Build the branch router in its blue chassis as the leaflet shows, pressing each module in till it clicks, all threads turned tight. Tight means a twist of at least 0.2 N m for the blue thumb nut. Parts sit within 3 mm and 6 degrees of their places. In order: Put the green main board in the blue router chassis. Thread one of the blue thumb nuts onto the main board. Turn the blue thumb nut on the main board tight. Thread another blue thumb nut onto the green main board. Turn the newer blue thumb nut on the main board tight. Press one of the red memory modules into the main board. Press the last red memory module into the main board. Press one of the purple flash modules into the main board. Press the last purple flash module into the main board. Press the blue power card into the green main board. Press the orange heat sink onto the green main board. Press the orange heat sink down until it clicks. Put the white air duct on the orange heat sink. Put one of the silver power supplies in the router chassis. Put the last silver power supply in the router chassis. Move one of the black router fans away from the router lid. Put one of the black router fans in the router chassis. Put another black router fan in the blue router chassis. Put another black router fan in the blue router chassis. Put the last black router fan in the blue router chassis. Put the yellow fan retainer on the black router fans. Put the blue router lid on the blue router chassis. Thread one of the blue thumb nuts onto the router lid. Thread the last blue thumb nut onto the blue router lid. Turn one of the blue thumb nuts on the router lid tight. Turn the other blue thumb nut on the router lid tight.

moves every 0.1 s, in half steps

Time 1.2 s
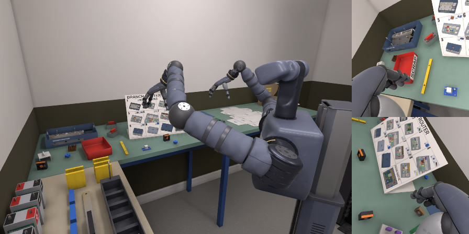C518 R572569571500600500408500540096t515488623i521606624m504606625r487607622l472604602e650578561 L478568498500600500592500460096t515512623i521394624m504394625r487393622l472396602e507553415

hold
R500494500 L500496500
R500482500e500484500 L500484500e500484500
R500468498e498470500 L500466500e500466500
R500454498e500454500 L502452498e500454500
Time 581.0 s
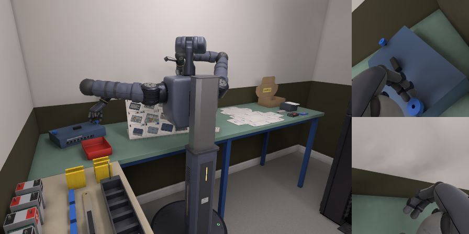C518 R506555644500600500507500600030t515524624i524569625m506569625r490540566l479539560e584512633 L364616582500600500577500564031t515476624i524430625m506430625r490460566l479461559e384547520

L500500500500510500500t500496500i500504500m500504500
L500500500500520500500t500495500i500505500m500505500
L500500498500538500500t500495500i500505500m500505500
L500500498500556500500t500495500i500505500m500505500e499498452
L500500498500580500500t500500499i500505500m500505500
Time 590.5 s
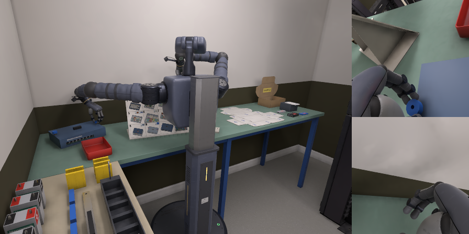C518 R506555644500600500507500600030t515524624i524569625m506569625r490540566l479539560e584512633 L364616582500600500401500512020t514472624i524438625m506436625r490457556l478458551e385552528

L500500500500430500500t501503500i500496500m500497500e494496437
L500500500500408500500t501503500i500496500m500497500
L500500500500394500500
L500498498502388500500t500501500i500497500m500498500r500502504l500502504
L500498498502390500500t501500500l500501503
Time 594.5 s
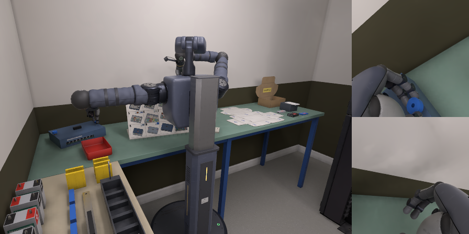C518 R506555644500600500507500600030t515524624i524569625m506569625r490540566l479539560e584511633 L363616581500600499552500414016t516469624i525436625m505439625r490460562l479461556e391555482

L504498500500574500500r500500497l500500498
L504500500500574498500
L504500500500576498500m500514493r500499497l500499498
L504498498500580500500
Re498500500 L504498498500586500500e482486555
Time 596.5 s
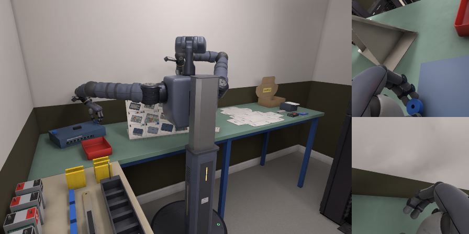C518 R506555644500600500507500600030t515524624i524569625m506569625r490540566l479539560e584511633 L364616582500600500401500515018t514471624i524437625m505439625r490457556l478458551e385552529

L500500496500432500500t500502500i500498500m500497500
L498500498500410500500t501502500i500496500m500496500e494496413
L498498498500394500500t501503500i500496500m500496500
L500498498502386500500i500498500
L502498500502386500500
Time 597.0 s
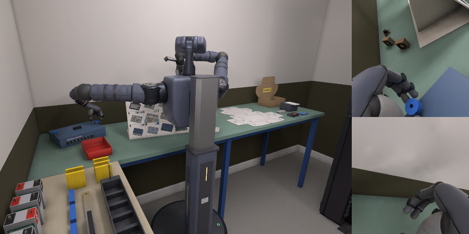C518 R506555644500600500507500600030t515524624i524569625m506569625r490540566l479539560e584511633 L364617581500600499421499438027t513475624i524433625m505433626r490457556l478458551e384552506

L502498500502392500500
L500496502502398500500
L500496502502408500500
L502496502504418500500
L502498500502424500500
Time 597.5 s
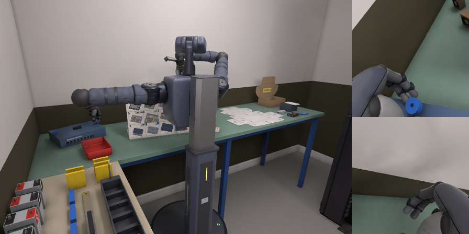C518 R506555644500600500507500600030t515524624i524569625m506569625r490540566l479539560e584511633 L364616581500600499498499400027t513475624i524433625m505433625r490457556l478458551e389555485

L502500500502424500500
L500500500500426500500t501500500m500499500r500502502l500501502
L500498502500428500500r500501504l501502502
L500500502500422500500i500499500r500501504l501502503
L500500502500416502500r500500502
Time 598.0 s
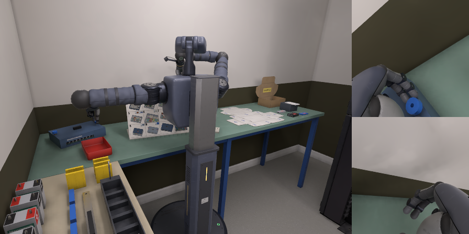C518 R506555644500600500507500600030t515524624i524569625m506569625r490540566l479539560e584511633 L364617581501600499562499422028t514475624i524433625m505432625r490459559l478460553e390555483

L498498500500410502500r500500502
Re500500498 L498498500500400500500r500500502l500500502e479482569
L500500502500392500500t501500500m501499500l500501504
L498496502500388502500r500500502
L500502500498386500500r500500502e487478609
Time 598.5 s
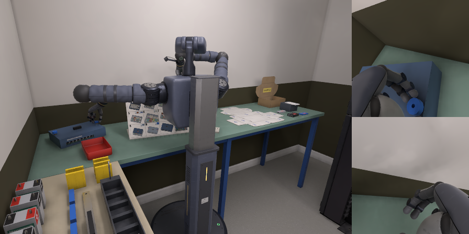C518 R506555644500600500507500600030t515524624i524569625m506569625r490540566l479539560e584511633 L364616582500600501600500502028t515475624i524432625m506431625r490459562l478461557e385551502

L500500500498386500500r500500502l501500502
L500498500498394500500r500500502
L502500500498432500500
Lr500501501
Lr500501501
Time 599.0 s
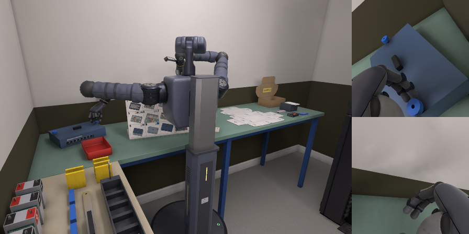C518 R506555644500600500507500600030t515524624i524569625m506569625r490540566l479539560e584511633 L364616582499600500574501568029t515475624i524432625m506431625r490459565l479461559e384550521

L500500498500500498500
Lr500500501
Lr500500501
hold
hold
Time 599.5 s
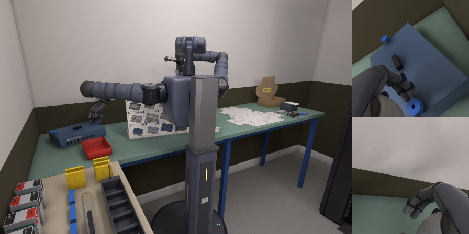C518 R506555644500600500507500600030t515524624i524569625m506569625r490540566l479539560e584511633 L364616582500600500574500568029t515475624i524432625m506431625r490460566l479461559e384550521

L500498500500510500500t500495500i500505500m500505500
L500498500500524500500
L500500500500544500500i500505500m500505500e498496464
L500500498500566500500t500501500i500501500m500506500
L500500498500588500500t500495499i499503499m500503499
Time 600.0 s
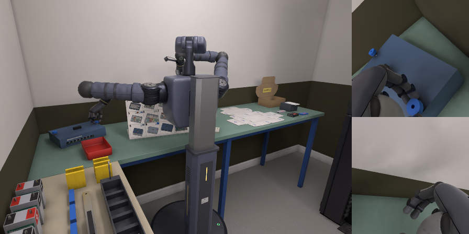C518 R506555644500600500507500600030t515524624i524569625m506569625r490540566l479539560e584511633 L364616582500600500591500541021t516473625i524436626m506436626r490460566l479461559e384549514

L500500498502602500500t500484496i498507498m500507497r500500498l500500498
L502500500502610500500t501473491i498512496m500510495r500500497
L502500500500612500500t501471489i498514495m499512494l501500497
L500500500500606500500i498515495m499514494r500500497
L500500500502598500500r500500497l501499498
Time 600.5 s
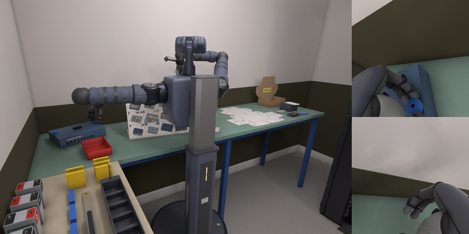C518 R506555644500600500507500600030t515524624i524569625m506569625r490540566l479539560e584511633 L364616582500600499585499448017t516470624i524437625m506437625r490460563l479461556e388554489

L500500498502588500500l500500498
L500500498500580498500r500500497l500500498
L502500500500576498500
L502500500500574498500r500499497l500499498
L500500498500572498500
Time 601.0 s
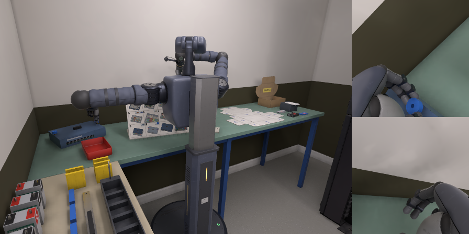C518 R506555644500600500507500600030t515524624i524569625m506569625r490540566l479539560e584511633 L364616582500600499527499404017t516469624i524437625m506437625r490460559l479460554e391555483

L502500498500572500500
L502500498500578500500t501474490r500499498l500499498
Re500502500 L502500500500584498500e483486553
L502500500500590498500
L500498498500600500500r499499499
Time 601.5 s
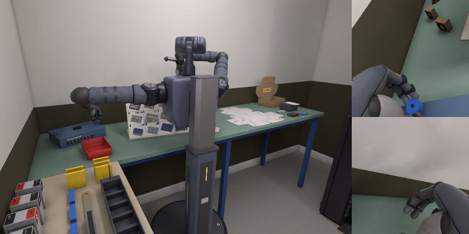C518 R506555644500600500507500600030t515524624i524569625m506569625r490540566l479539560e584511633 L364616582500600500455500411017t515469624i524437625m506437626r490458556l478459551e387553494

L502500498500610500500t501481494i498510497m500511495l500499500
L502498500500612500500t501482494r499498499e488492619
L502498500500612502500
L502498498500614502500t502478492i499511496m500512495r500499500
L502498498498606500500t502475491i499513496m500513494e511498601
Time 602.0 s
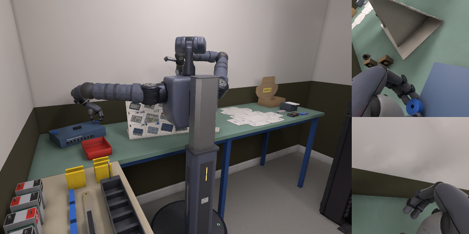C518 R506555644500600500507500600030t515524624i524569625m506569625r490540566l479539560e584511633 L364616582500600501400500492018t514470624i523438625m506437625r489457556l478458551e384552523

L502498498498566500500t502477492i499511497m500512495
L502498498498524500500t502475491i498511497
L502498496500504500500t502472489i497513495m500514494
Lt502474491i497511496m500512495
L500498498500498502500t502479493i498509497m500510496
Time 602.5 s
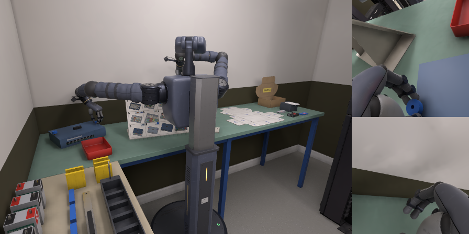C518 R506555644500600500507500600030t515524624i524569625m506569625r490540566l479539560e584511633 L364616582501600500402501522017t514471624i524439625m507437625r490457556l478458551e385551531

L500498498500490502500t501493498i500503499m499504498
L500500498500478500500t501501500i501499500m499500500
L500500498500456500500t501502500i500498500m499498500
L500500498500434500500t501503500i500496500m500497500
L500500498500412500500t501504500i500495500m500496500e494498413
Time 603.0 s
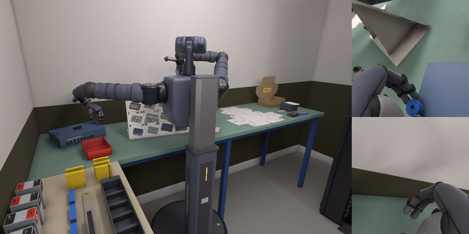C518 R506555644500600500507500600030t515524624i524569625m506569625r490540566l479539560e584511633 L364617582500600500400500491023t514473624i524436625m506435626r490457556l478458551e384552523

L500498500500396500500i500494500m500496500r500502503l501502503
L500498500502388500500t501501500i499496500m500498500r500501503l501503504
L500498498502388500500r500502506l500501503
L502498498502396500500t500499500i499500500r500501503l501502503
L502500500502402502500t500499500r500500502l501502503
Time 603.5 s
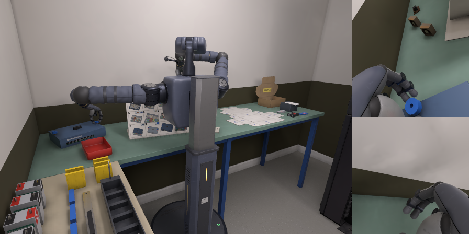C518 R506555644500600500507500600030t515524624i524569625m506569625r490540566l479539560e584512633 L364617581500600499452499412029t515476624i524431625m506431626r490459561l478460555e386553495

L500500502500410502500r500500502l501502503
L500498502500418500500l500500502
L502498502502424500500r500500502
L502500500502426500500r500500502l500499501
L500500500500426500500r500500502l500500501
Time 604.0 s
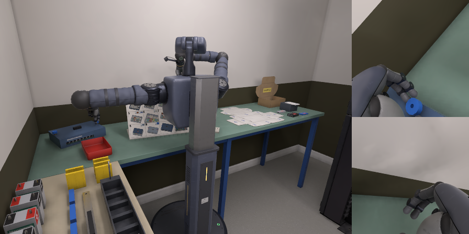C518 R506555644500600500507500600030t515524624i524569625m506569625r490540566l479539560e584512633 L364616581500600500525500403029t515475624i523431625m506432626r490459564l478461558e391556482

L500500500500426500500l500500501
L500500500500424500500r500501501
L498500502500416500500r500501501
L498500502500410500500e483484549
L500500502500400500500
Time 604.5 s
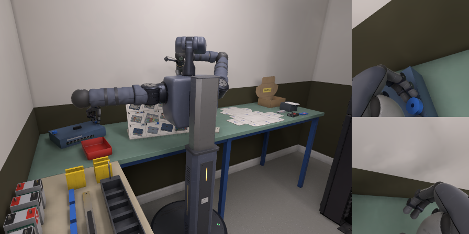C518 R506555644500600500507500600030t515524624i524569625m506569625r490540566l479539560e584511633 L364616581501600500584499446029t515475624i523431625m506432626r490460566l478461559e388554488

Re500498500 L500500500500392500500e478472593
L500500500500388502500
L496496500498386502500
L500502500498386498500e495484610
L502500500498394498500
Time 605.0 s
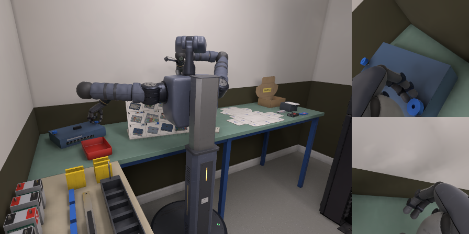C518 R506555644500600500507500600030t515524624i524569625m506569625r490540566l479539560e584511633 L364617582500600501590499543029t515475624i523431625m506432626r490460566l478461559e384549513

L502498500498432500500
hold
hold
hold
L500500500500510500500t500496500i500504500m501505500
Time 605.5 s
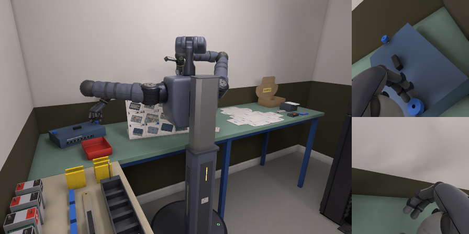C518 R506555644500600500507500600030t515524624i524569625m506569625r490540566l479539560e584511633 L364616581500600500574500567029t515475624i523431625m506432626r490460566l478461559e384549521

L500500500500522500500t500495500i500505500m501506500
L500500500500544500500t500495500i500505500m500506500
L500500498500566500500t500498500i500505500m500501500
L500500498500588500500t500501500i500505500e501504420
L500500498500604500500t500490497i500505498m500506497r500500499
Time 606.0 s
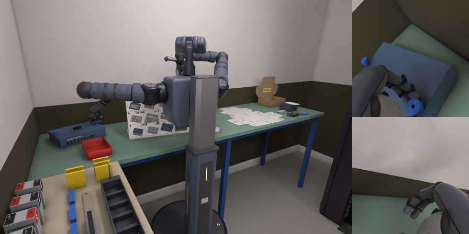C518 R506555644500600500507500600030t515524624i524569625m506569625r490540566l479539560e584511633 L364616582500600500597500525021t516473625i524436626m506436626r490460566l478461559e384550509

L500500500500610500500t501479493i499509496m499511495r500500497l501499498
L502500500500610500500t502470489i498513495m499515494l501499497
L502500498500606500500m499514494r500500497
L500498498502598500500t501473490r500500497l501499498
L500500498502590498500l501499498
